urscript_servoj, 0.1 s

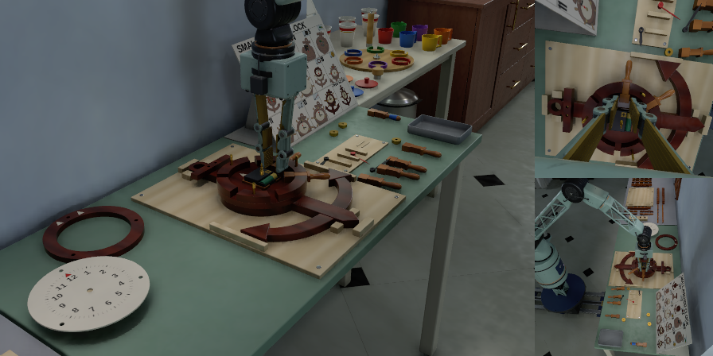R joints 5 46 88 0 47 -95, 896 -83 71, 0 0 -100, -100 0 0, 29. Torso joints 38. Base. Camera 175 898 657, 53 -71 -46, -80 -60 -1
servoj([0.0956, 0.7966, 1.5291, 0.0000, 0.8149, -1.6617])
rq_move(213)
set_torso([0.038])
set_base([0.000, 0.000, 0.0000])

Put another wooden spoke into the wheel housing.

servoj([0.0985, 0.7670, 1.5208, 0.0002, 0.8525, -1.6604])
